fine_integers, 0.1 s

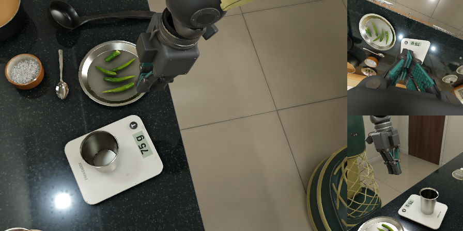R 936 -285 203, 28 1 -96, -4 100 0, 0. Camera 989 10 802, -12 -35 -93, -97 22 4
93596,-28523,20332,-517,28587,133,0

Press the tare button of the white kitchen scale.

95817,-28615,16488,-616,27348,198,0
